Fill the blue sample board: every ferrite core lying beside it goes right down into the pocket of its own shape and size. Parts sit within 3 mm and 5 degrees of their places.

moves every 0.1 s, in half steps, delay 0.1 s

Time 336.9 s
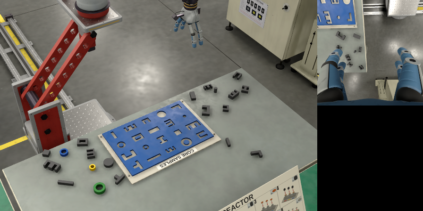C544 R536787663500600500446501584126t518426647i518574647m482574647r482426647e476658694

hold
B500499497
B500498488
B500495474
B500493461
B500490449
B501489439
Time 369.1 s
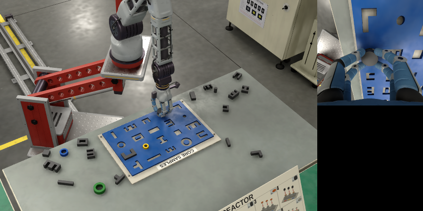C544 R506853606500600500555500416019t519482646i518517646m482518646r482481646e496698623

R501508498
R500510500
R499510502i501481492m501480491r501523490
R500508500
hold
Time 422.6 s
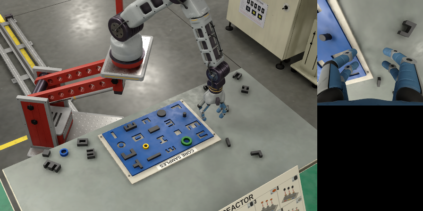C544 R565849600499600500598501522061t518462647i518539647m482538647r482462647e522708630

R584500598501528498500
R582500597501528498500
R585500596500528500500
R584500598500526500500
R585500596500526500500
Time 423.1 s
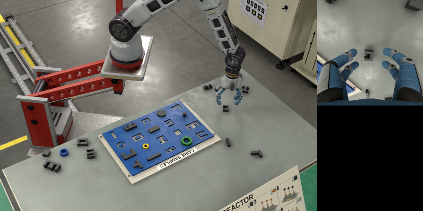C544 R587849624500600499600500498061t518462647i518539647m482538647r482462647e534710645

R585500596501526498500
R583502595501526498500
R581504592501526498500
R566508577503522499500
R545514553502514501500
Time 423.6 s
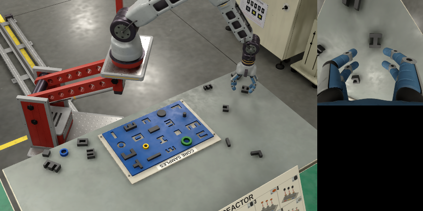C544 R608849648500600499597500475061t518462647i518539647m482538647r482462647e544716660

R525514529500508500500
R510512512
R504504502
hold
hold
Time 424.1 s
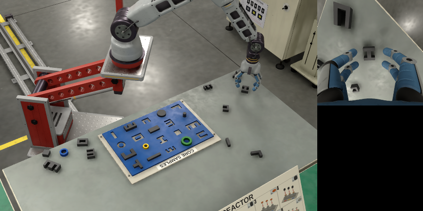C544 R613852653500600500596500470061t518462647i518539647m482538647r482462647e548720664

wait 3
R497516501500498500500t500503500i500496500m500496500r500504500
R494530503501496498500t500507500i500493500m500493500r500507500
R494534503t500510500i500490500m500490500r500510500
R499522502500498500500t500511500i500489500m500489500r500511500
R503512499t500510500i500489500m500489500r500511500
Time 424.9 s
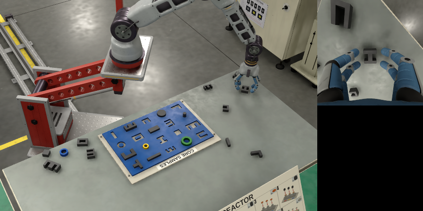C544 R612856654500600500596500472048t518469647i518532647m482532647r482468647e550722664

Rt500504499i500493498m500493498r500506498
Rt500501500i500499500m500499500r500501500
Rt500505498i500493498m500493498r500506498
Rt500512497i500485496m500485496r500516496
Rt500517494i500476491m500477491r500524491
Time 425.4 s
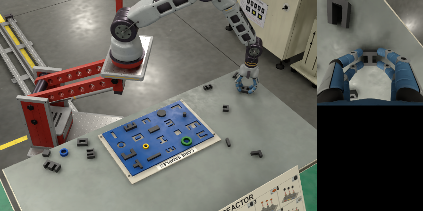C544 R612858654500600500596500473032t518477646i518524647m482523647r482476646e551724664

Ri500476491m500477491
hold
Rr500522492
hold
Ri500477491
R500494500
R498486499
R489470492500498500500
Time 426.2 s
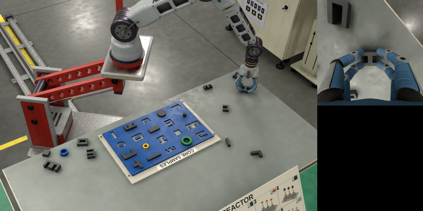C544 R612857654500600500596500473029t518478646i518523646m482522646r482478646e551724664

R474452480500494500500
R452450459500488500500
R428466440500484500500
R411486424500480500500
R404494420500478500500
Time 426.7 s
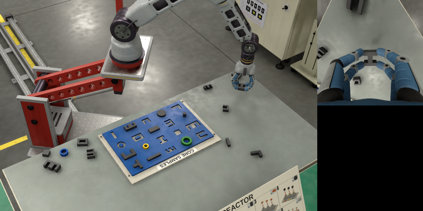C544 R603848646500600500598500479029t518478646i518523646m482522646r482478646e543714660

R403498418500476500500
R401500417500476500500
R401500417499478502500
R402500420499478502500
R402498420499478502500
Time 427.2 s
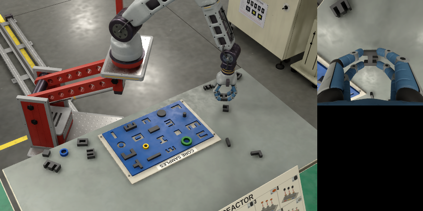C544 R576848624501600500600499501029t518478646i518523646m482522646r482478646e528705644

R403498418500476500500
R401498417500476500500
R403500418499478502500
R402500420499478502500
R403500418499476502500
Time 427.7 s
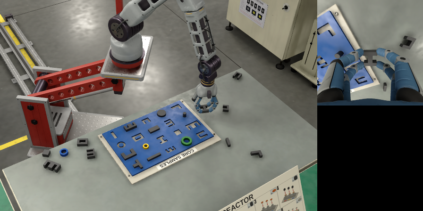C544 R551848603501600500598499521029t518478646i518523646m482522646r482478646e515702631

R401500417500476500500
R403500418499478502500
R403500418499478502500
R405500419499478502500
R405502419500478500500
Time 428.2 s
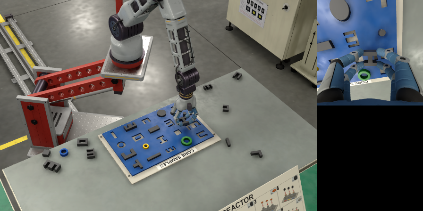C544 R529848584500600500592500538029t518478646i518523646m482522646r482478646e503702621

R407506422500478500500
R423512435499482502500
R446520456499486502500
R472522476
R489516490
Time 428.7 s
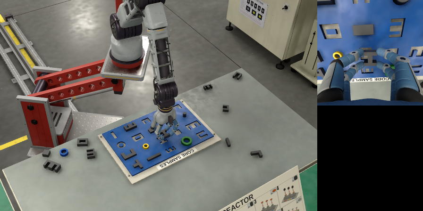C544 R508850567500600501585499553029t518478646i518523646m482522646r482478646e491705610

R498510499
hold
hold
hold
hold
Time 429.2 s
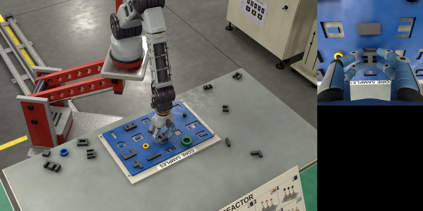C544 R507853566500600500584500554029t518478646i518523646m482522646r482478646e491707608

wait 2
R500502500498498499500
R498504499
R498508499
R500510500
R502510501
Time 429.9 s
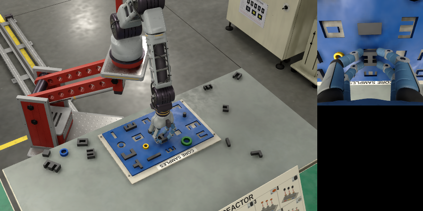C544 R506854566500600500584500555029t518478646i518523646m482522646r482478646e491708607

R499508502
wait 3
R500502500t500512496i500482494m500483494r500517494
Rt500504499i500494499m500494499r500506499
Rt500499500i500501500m500501500r500499500
hold
Ri500501500m500501500
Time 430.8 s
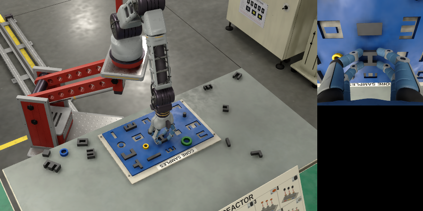C544 R506855566500600500584500555032t518476646i518524646m482523646r482476646e491708606

Rt500499500i500501500r500499500
Rt500497500i500503500m500503500r500497500
Rt500495500i500506500m500506500r500495500
Rt500494500i500507500m500507500r500494500
Rt500495500m500506500r500494500
R500500500t500496500i500506501m500506501r500494501
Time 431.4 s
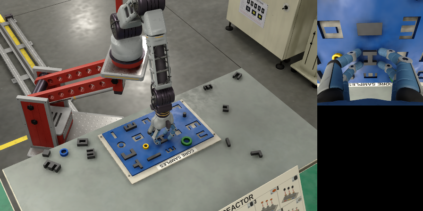C544 R506855566500600500584500555043t518470646i518529646m482529646r482471646e491708606

R500494500t500496500i500508500m500509500r500491500
R496482498t500494500i500512500m500512500r500488500
R488468496502502501500i500506500m500506500r500494500
R464466490502506501500i500501500m500501500r500499500
R433478481500510500500i500498500m500498500r500502500
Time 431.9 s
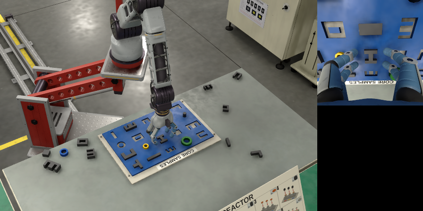C544 R505852566500600500584500554061t518464646i518540646m482540646r482460646e490706608

R403490474500514500500i500498500m500498500
R388498468500516500500
R380500467500518500500
R378500466500518500500
R377500467499518502500
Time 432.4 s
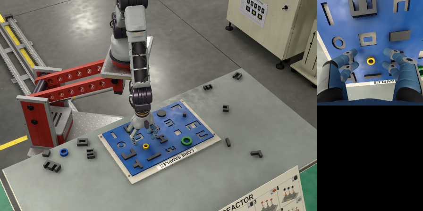C544 R482849559501600500590499544060t518463646i518538646m482538646r482462646e475704606

R377500467499518502500
R378500466499518502500
R378500466500516500500
R382502467500516500500
R385504469499516502500
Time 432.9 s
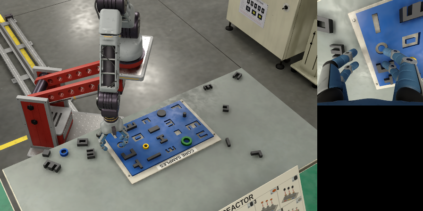C544 R451849551501600500595499530060t518463646i518538646m482538646r482462646e456707603

R406508473499514502500
R433514481499510502500
R463514490499506502500
R486512497
R496504498
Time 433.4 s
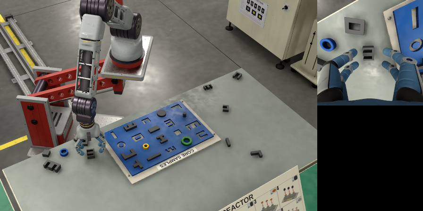C544 R430851546501600500598500520060t518463646i518538646m482538646r482462646e444712600

hold
hold
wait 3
R500516500t500503500i500497500m500497500r500503500
R501528503t500507500i500493500m500493500r500507500
R501530503t500510500i500490500m500490500r500510500
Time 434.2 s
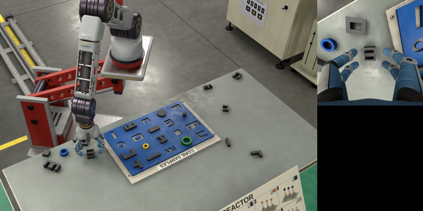C544 R430852545500600499598500519058t518463646i518537646m482538646r482462646e444713599

R499520502t500511500i500489500m500489500r500511500
R498512499t500510500i500488500m500488500r500512500
Rt500503499i500496499m500496499r500504499
Rt500507498i500489497m500489497r500510497
Rt500514495i500481493m500481493r500518493
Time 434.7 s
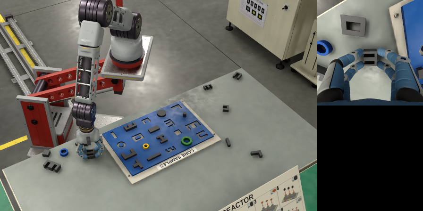C544 R430857546500600500598500519031t518477646i518524647m482524647r482476646e443716597

Rt500516494i500478492m500478492r500522492
Rt500515495r500521493
hold
Rr500520493
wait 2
R502490501
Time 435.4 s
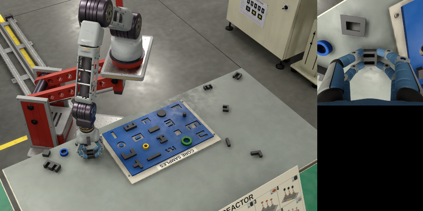C544 R430857546500600500598500519028t518479646i518522646m482522646r482478645e443716597

R505478503
R520460510500498500500
R539448520500494500500
R571456537500490500500
R594476549503488499500
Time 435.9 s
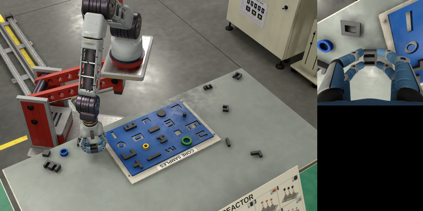C544 R437848550500600499597500523028t518479646i518522646m482522646r482478645e448708603

R607492558503488499500
R609498559500486500500
R613500561500486500500
R611500560501486498500
R611498560501486498500
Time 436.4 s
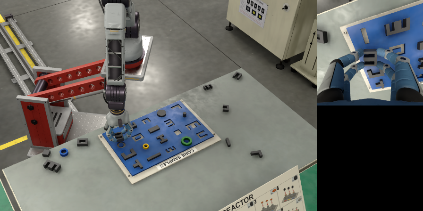C544 R462848563499600500594501533028t518479646i518522646m482522646r482478645e461702607

R610500562501486498500
R611500560500486500500
R609500559500486500500
R611498560501484498500
R611500560501484498500
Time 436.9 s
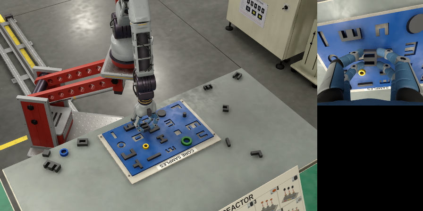C544 R493848580499600500589501546028t518479646i518522646m482522646r482478645e482698616

R605502557501486498500
R598508554501488498500
R574516541501492498500
R548524525501494498500
R520520508
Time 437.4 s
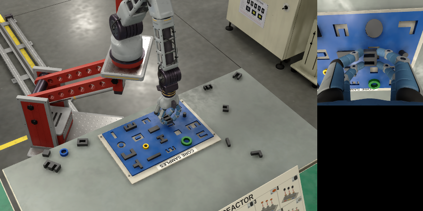C544 R514850591500600500584500554028t518479646i518522646m482522646r482478645e497700620

R507514504
R500506500500500500500
hold
hold
hold
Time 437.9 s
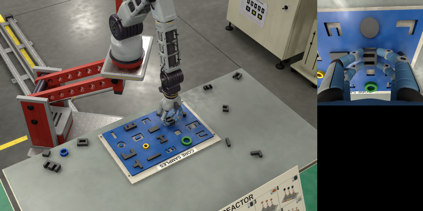C544 R515852591500600500584500554028t518479646i518522646m482522646r482478645e499701619

hold
R500500500
R500502500
R500504500
R500508500
R500508500
R500510500
R500508500
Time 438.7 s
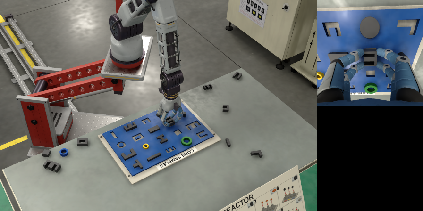C544 R515854591500600500584500554028t518479646i518522646m482522646r482478645e499702618

R500508500
R500506500
hold
R500500500
hold
hold
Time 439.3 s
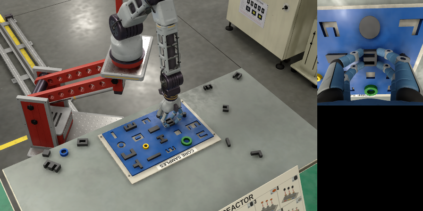C544 R515855591500600500584500554028t518479646i518522646m482522646r482478645e500703617

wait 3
Rm500481494r500519494
Rt500507498i500490497m500490497r500509497
R500498500t500499500i500500501m500499500r500501500
Ri500501500m500501500r500499500
hold
Rt500500499i500500499m500500499r500499500
Rt500499500i500501500m500501500
Rt500496500i500503500m500503500r500497500
